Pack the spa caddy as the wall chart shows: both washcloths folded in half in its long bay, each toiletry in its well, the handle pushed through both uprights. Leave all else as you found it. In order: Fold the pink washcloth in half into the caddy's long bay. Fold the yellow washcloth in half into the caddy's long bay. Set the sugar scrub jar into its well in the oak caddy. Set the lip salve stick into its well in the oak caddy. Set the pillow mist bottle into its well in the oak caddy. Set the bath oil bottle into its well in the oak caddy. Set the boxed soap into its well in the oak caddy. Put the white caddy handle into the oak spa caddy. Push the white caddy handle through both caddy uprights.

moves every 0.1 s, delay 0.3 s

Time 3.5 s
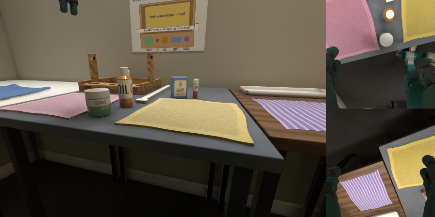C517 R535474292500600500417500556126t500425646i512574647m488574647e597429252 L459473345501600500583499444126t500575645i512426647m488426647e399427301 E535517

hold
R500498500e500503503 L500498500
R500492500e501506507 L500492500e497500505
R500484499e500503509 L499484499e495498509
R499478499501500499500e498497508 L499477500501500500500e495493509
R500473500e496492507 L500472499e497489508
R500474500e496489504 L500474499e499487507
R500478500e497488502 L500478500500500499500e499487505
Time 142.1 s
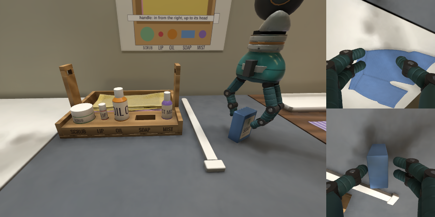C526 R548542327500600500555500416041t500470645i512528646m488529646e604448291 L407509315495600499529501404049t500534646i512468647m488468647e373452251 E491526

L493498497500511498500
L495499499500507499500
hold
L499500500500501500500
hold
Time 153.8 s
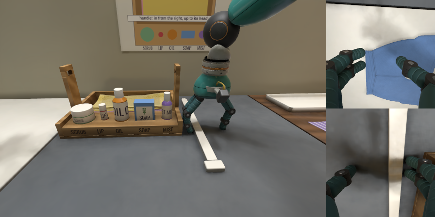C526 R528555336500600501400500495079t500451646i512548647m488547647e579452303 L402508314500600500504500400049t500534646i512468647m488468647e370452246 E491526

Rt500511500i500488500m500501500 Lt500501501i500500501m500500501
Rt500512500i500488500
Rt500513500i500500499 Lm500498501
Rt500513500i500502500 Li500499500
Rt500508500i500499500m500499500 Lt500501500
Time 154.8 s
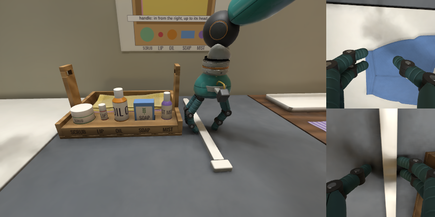C526 R528555336500600501400500495035t500481645i512530646m488536646e578452303 L402508314500600500504500400039t500529646i512472647m488472647e370452246 E491526

R500496500i500482495m500490498
R500490500
R500483500500498501500t500516493i500482494m500489497
R501476500500493501500t500517492i500481494
R503472502500489500500 L503500501
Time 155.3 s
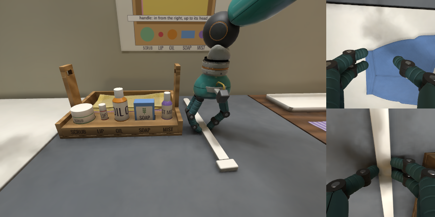C526 R528555336500600500400500495017t500489642i512522645m488524645e579451303 L402508314500600500504500400039t500529646i512472647m488472647e370452246 E491526

R507474504500485500500e509486494 L508500504
R512478506500482500500e511487493 L517501509501500499500
R518482509500482500500 L528501514
R521486510500482500500 L538500519501500499500
R523490511500482500500 L544501522502500498500
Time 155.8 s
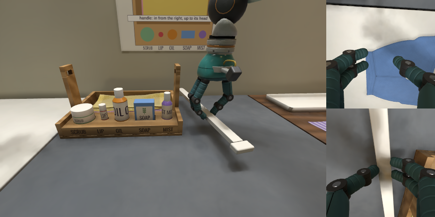C526 R531542337499600500403499476017t500489643i512522646m488524645e585444300 L405508315500600500504500400039t500529646i512472647m488472647e371453249 E491526

R524492511501482500500 L546501523502500498500
R524491511501482500500 L546501523502500498500
R524491511500482500500 L545501523502500498500e528502530
R524492510500481500500 L546501523502500498500e530500528
R524492510501481500500 L546501523502500498500
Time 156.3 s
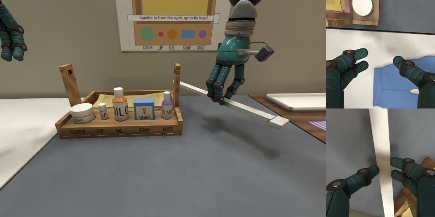C526 R543535343499600501417500445017t500489643i512522646m488524645e594444296 L427508326503600503504503400039t500529646i512472647m488472647e383456265 E491526

R524491510501482500500 L546500523502500498500
R524492509500482499500e509499494 L546501523502500497500
R523491509500482500500e507498495 L546501523
R523490510500482500500 L546501523502500498500
R523489510500482500500 L546500523502500498500
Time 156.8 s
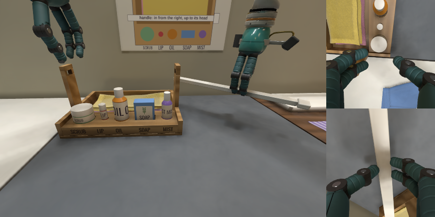C526 R556530348498600501441500420017t500489643i512522646m488524645e600444292 L452508338506600506504506400039t500529646i512472647m488472647e402457279 E491526

R524491509500481500500 L544502522502500498500
R523489510501481500500 L540501520502500498500
R521488509500482500500 L532500516502500498500
R517488509500484500500 L521501510
R508489508500485500500 L511500505
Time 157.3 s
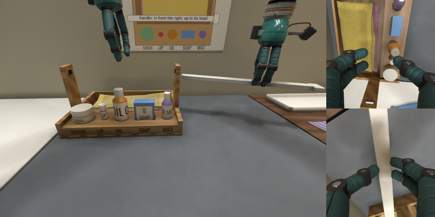C526 R569525354498600500472500404017t500489643i512522646m488524645e604445289 L477509351510599509505508400040t500529646i512472647m488472647e426457288 E491526

R495492506500486500500 L504500502
R486495503500489500500e491496505
R485498501500494500500
R489499500501497500500
hold
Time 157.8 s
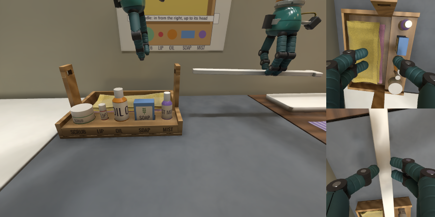C526 R572520358497600500500500400017t500489643i512522646m488524645e602445291 L486509354511599510505509401040t500529646i512472647m488472647e433457289 E491526

R499499500500500500500
hold
hold
R500500501500501500500
R499500503500502499500
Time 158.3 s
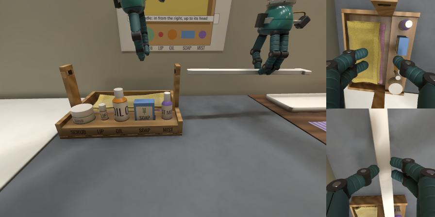C526 R569519358498600500504500400017t500489643i512522646m488524645e601444291 L486509354511599510505510401040t500529646i512472647m488472647e433457289 E491526

R497500505500504499500
R495500506500505498500
R494500504
R494500501
R497500500 L500500500
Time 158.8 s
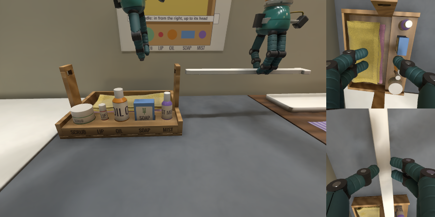C526 R568519359499600500500500400017t500489643i512522646m488524645e599445293 L486509354511599510505510401040t500529646i512472647m488472647e433457289 E491526

hold
hold
R499500500
R498500500
R496499500
R495499500
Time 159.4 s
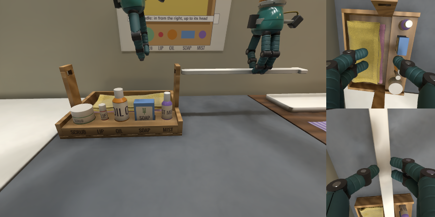C526 R566520360500600500498500400017t500489643i512522646m488524645e598445294 L485509354511599510505510401040t500529646i512472647m488472647e433457289 E491526

R494499500
R494500500
R494500500
R494500500
R495500500
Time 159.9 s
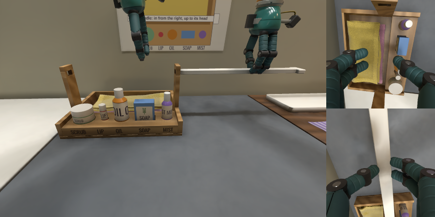C526 R564519360500600500498500400017t500489643i512522646m488524645e596445294 L486509354511599510505510401040t500529646i512472647m488472647e433457289 E491526

R495500500
R495500500
hold
R499499499
hold
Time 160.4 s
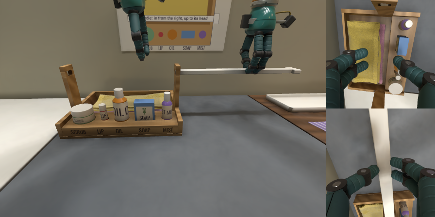C526 R561520360500600500498500400017t500489643i512522646m488524645e595445295 L486509354511599510505510401040t500529646i512472647m488472647e433457289 E491526

R500500500
hold
R496500500
R490500500
R482500499i500480493e491498504
R475500498e487496505
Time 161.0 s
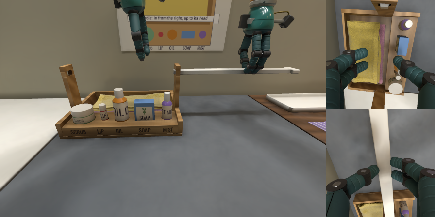C526 R560520360500600500498500400017t500489643i512522646m488524645e595445295 L486509354511599510505510401040t500529646i512472647m488472647e433457289 E491526

R468499498e483497507
R464498499e480499508 L500500500
R463501498500501500500e478499508 L500504500
R463499498 L501506501
R463501498 L500515501500501500500
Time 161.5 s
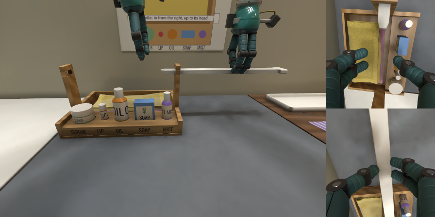C526 R547519359500600500499500400017t500489643i512522646m488524645e587444299 L485509354511599510505510401040t500529646i512472647m488472647e433458290 E491526

R463500499 L500518502
R466499499 L500519502
R471499498 L500518502501500500500
R480500499501500501500 L500515501
R488500499 L501510501
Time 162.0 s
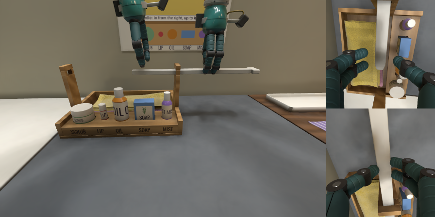C526 R527519358500600500498500400017t500489643i512522646m488524645e574445303 L486515355512599510504510401040t500529646i512472647m488472647e433461290 E491526

R495500499e494496501
R498500500e496496500 L500501500
Re500500500
hold
hold
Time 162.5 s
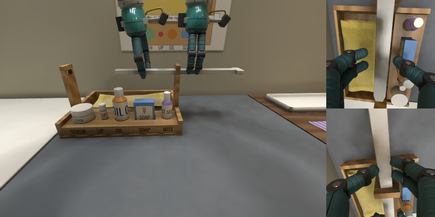C526 R519519358500600501498501400017t500489643i512522646m488524645e569444304 L486521356512599511504510401040t500529646i512472647m488472647e433464290 E491526

L500500499t500496500i500504500m500504500
Lt500495500i500505500m500505500
L500500499t500495500i500505500m500505500
Lt500495500i500505500m500505500
Lt500495500i500505500m500505500
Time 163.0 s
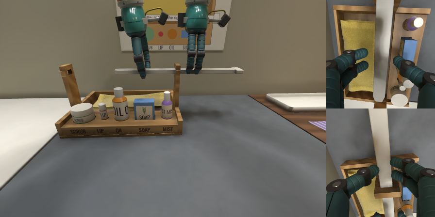C526 R519519358499600501498501400017t500489643i512522646m488524645e569444304 L486521355512599511504510401036t500527646i512474647m488474647e433464290 E491526

Lt500495500i500505500m500505500
Lt500495500i500505500m500505500
Lt500495500i500505500m500505500
Lt500499500i500505500m500501500
Lt500492497i500506498m500506498
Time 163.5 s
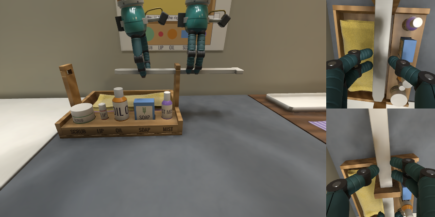C526 R519519358499600501498501400017t500489643i512522646m488524645e570444304 L486521355512599511504510401021t500520646i512481647m488481647e433464290 E491526

Lt500484493i500511495m500512495
Lt500478489i500516493m500516493
Rt500512495i500484495m500492498 Lt500479490
R500499500t500504499i500495499m500497500 Lm500516494
R500498500t500499500i500501500m500501500 Li500516494
R500498500t500498500i500502500m500502500
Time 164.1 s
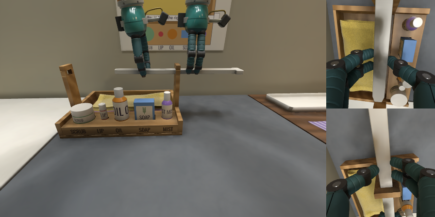C526 R519519358499600501498501400017t500489643i512522646m488524645e570444304 L486521355512599511504510401016t500517645i512484646m488484646e433464290 E491526

R500498500t500497500i500503500m500503500 L499500500
R500495500t500497500i500504500m500504500 L496500500
R501491499t500485501i500508500m500509500 L490500500
R503483498t500485502i500505500m500506501 L482500499
R507476495t500487501m500502501 L475500499
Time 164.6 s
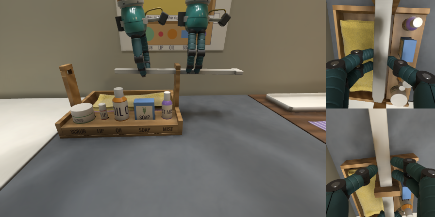C526 R519518358499600501498501400023t500486643i512525646m488526646e570444304 L486521355512599511504510401016t500517645i512483646m488484646e432464290 E491526

R516475490t500493501i500501500 L472500499
R524477485e527482488 L471500499499500500500
R527480483e529483486 L470500499
R525482485499500500500t500499500e526487487 L470500499
R518487489 L471499499
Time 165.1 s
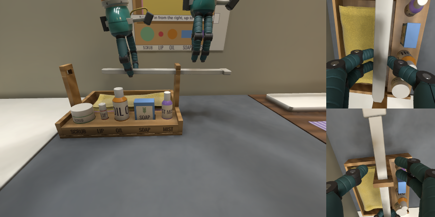C526 R524508355499600501498501400045t500470645i512530646m488532647e578437300 L474521355512599511504510401016t500517645i512484646m488484646e422464288 E491526

R511494493 L473502498
R505496497 L480499500
L488500500
L495500500
L498500500
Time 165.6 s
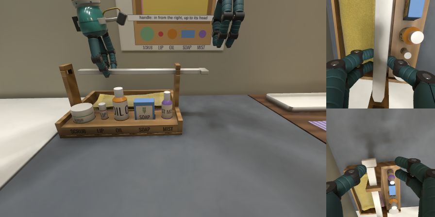C526 R534500349499600501498501400046t500468645i512530646m488531647e587433295 L458521354512599510504510401016t500517645i512484646m488484646e411464285 E491526

hold
hold
hold
L499500499
L498501498
L496501499
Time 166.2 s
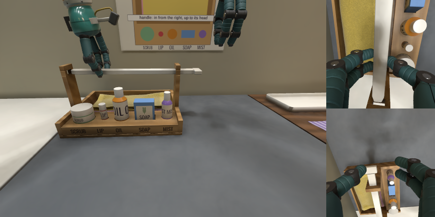C526 R534500348499600500498500400046t500468645i512530646m488531647e587433295 L456521354511599510504510401016t500517645i512484646m488484646e411464284 E491526

L495500499
L494500500
L495500500
L495500500
L495500499
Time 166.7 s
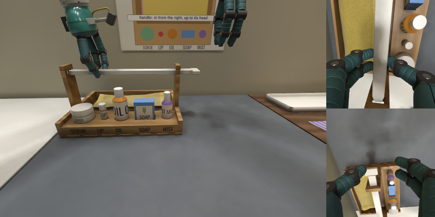C526 R534500348499600500498500400046t500468645i512530646m488531647e587433295 L454521354511599510504510401016t500517645i512483646m488484646e409464283 E491526

L494500499
L495499500
L495499500
L495500500
L495500500
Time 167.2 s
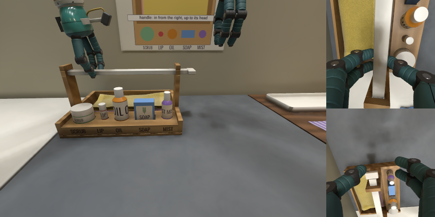C526 R534500348499600500498500400046t500468645i512530646m488531647e587433295 L451521354512599510504510401016t500517645i512483646m488484646e407464283 E491526

L495500500
L495500500
L495500499
L495500499
L495500500
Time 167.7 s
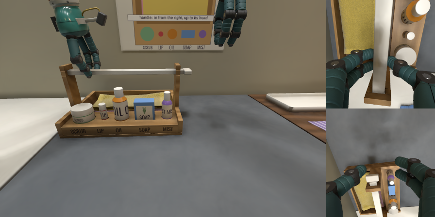C526 R534500348499600500498500400046t500468645i512530646m488531647e587433295 L448521354511599510504510401016t500517645i512483646m488484646e406464282 E491526

L495500500
L495500500
hold
hold
L498499500t500490496i500509497m500508497
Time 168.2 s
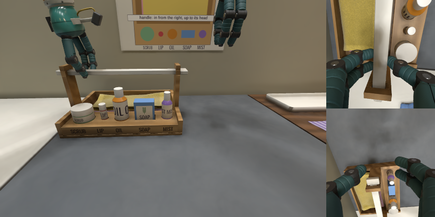C526 R534500348499600500498500400046t500468645i512530646m488531647e587433295 L446521353512599510504510401016t500517645i512483646m488484646e404464281 E491526

L498498500t500500501i500501500m500501500
Lt500501500i500499500m500499500
L498498500t500502500i500497500m500497500
L498496500t500503499i500496500m500496500
L500492500500500499500t500508500i500492500m500492500
L500484498t500514500i500486500m500486500
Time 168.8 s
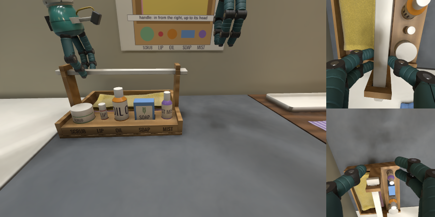C526 R534500348499600500498500400046t500468645i512530646m488531647e587433295 L445521353512599510504509401020t500519646i512482647m488482647e404464281 E491526

L498476495
L493472488
L488473481m500497500
L487476479
L489480480
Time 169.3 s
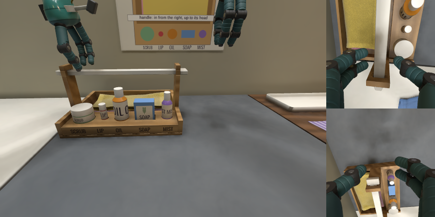C526 R534500348499600500498500400046t500468645i512530646m488531647e587433295 L445512352512599510504510401047t500532645i512469647m488469647e401459279 E491526

L492487486
L495492492
L497496496
hold
hold
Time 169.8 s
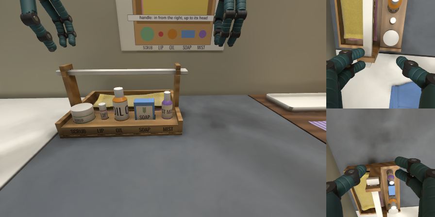C526 R534500348499600500498500400046t500468645i512530646m488531647e587433295 L439502343512599510504510401050t500534645i512467647m488467647e392455273 E491526

hold
hold
hold
hold
hold
